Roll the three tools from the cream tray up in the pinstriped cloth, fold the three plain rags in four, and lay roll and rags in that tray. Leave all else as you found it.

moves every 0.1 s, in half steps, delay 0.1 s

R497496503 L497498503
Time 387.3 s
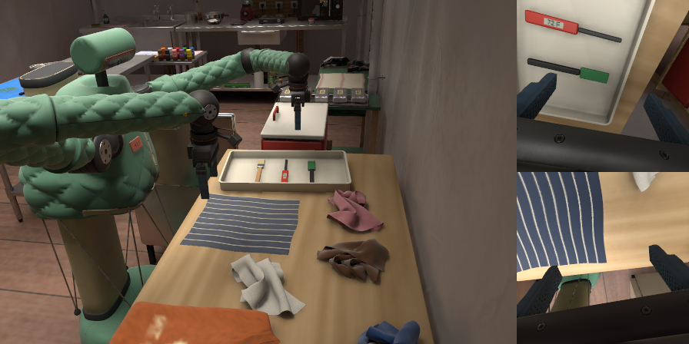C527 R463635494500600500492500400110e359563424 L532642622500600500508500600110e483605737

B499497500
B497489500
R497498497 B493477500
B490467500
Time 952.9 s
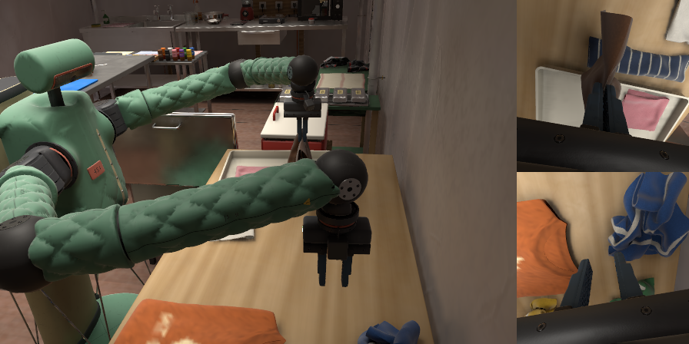C527 R531634397499600500600501491029e406596379 L533629556500600500400500509003e475602666

L554500563
L554498563
L554502563
L553506565
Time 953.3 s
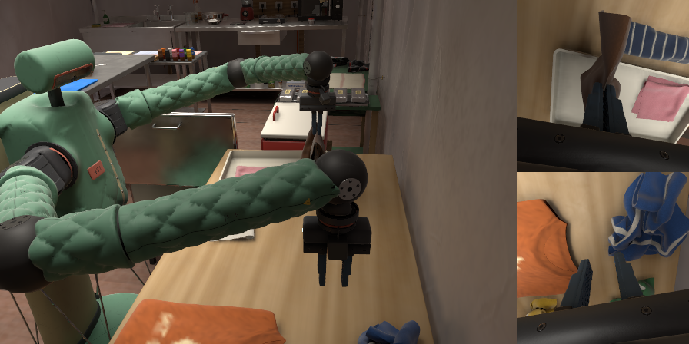C527 R531634397499600500600501491029e405596379 L545630569500600500400500509003e473602670

L551510563
L548512561
L542512556
L536508548
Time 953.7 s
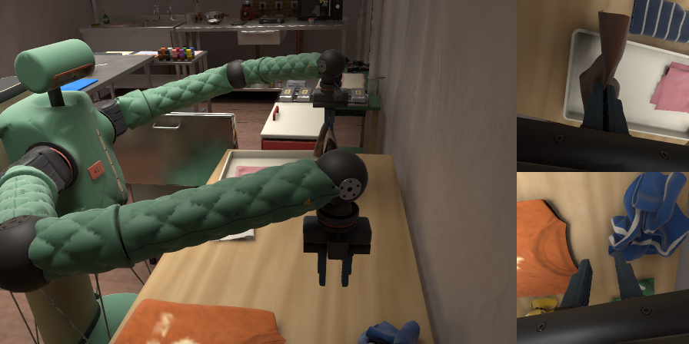C527 R531634397499600500600501491029e405597379 L557633582500600500400500509003e472604673

L526506537
L516502524
L508500515
hold
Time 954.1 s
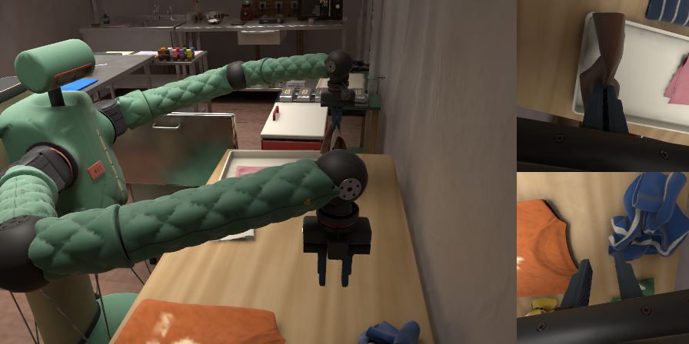C527 R531634397499600500600501491029e405597379 L562634588500600500400500509003e472605674

L499498504
hold
hold
hold
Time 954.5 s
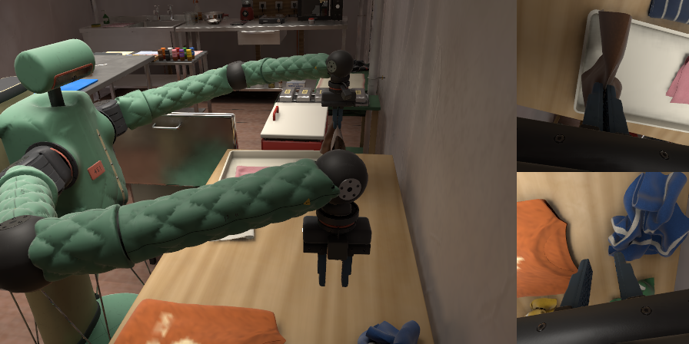C527 R531634397499600500600501491029e405597379 L563634589500600500400500509003e472605674

hold
hold
hold
hold
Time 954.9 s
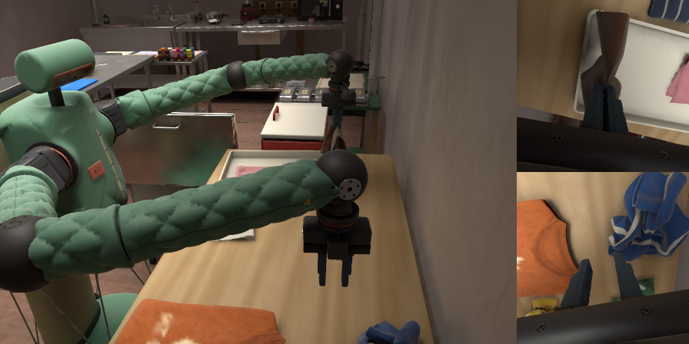C527 R531634397499600500600501491029e405597379 L563634589500600500400500509003e472605674

hold
hold
hold
hold
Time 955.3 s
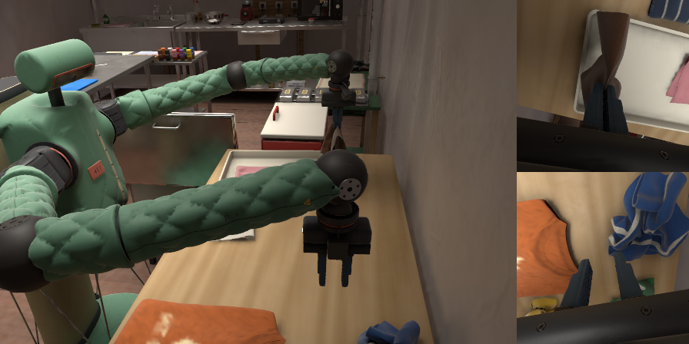C527 R531634397499600500600501491029e405597379 L563634589500600500400500509003e472605674

hold
hold
Le506480484
Le500456484
L496494502500500500500e497444482
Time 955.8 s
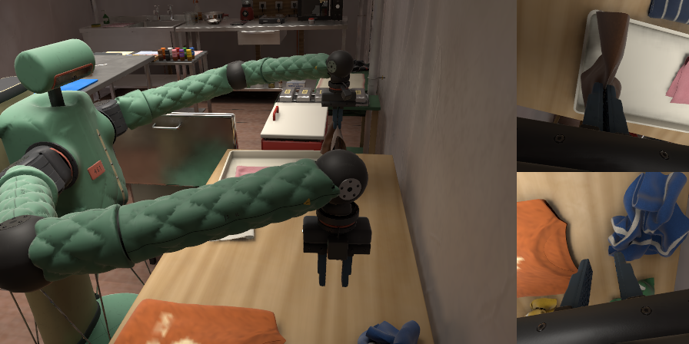C527 R531634397499600500600501491029e405596379 L563635589500600500400500509003e470600675

Le497446479
L499496502e496446476
Le496448473
Le496448471
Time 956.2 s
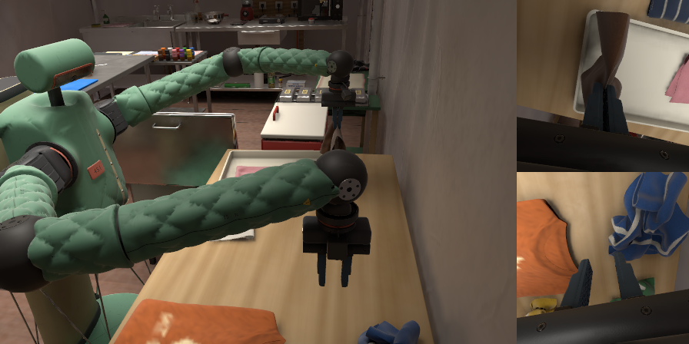C527 R530634397499600500600501491029e405596379 L563635589500600501400500509003e468590674

Le497450469
Le497452466
Le498452462
Le498454459
